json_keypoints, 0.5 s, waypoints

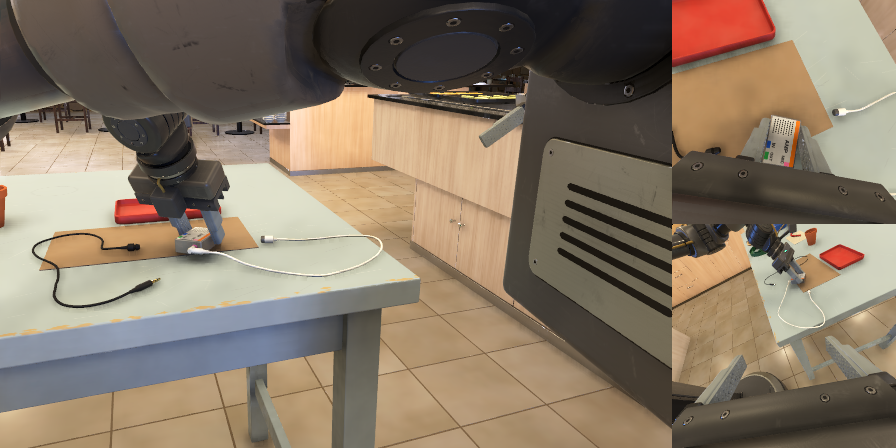R 499 -34 967, -5 83 -56, 99 -2 -12, 110. L 592 375 824, 47 -22 -85, -42 -91 0, 39. Camera -131 336 1059, 93 -20 -30, -20 -98 2
{"right": {"points": [505.0, -133.7, 1033.2, 434.8, -32.6, 974.2, 563.9, -35.6, 958.8]}, "left": {"points": [535.0, 400.8, 927.0, 579.1, 348.0, 824.3, 604.2, 401.4, 824.6]}}

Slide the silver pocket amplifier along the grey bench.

{"right": {"points": [504.8, -134.0, 1033.3, 434.6, -32.9, 974.3, 563.7, -35.8, 959.0]}, "left": {"points": [525.8, 392.4, 935.9, 549.1, 334.1, 830.8, 584.0, 368.7, 830.8]}}
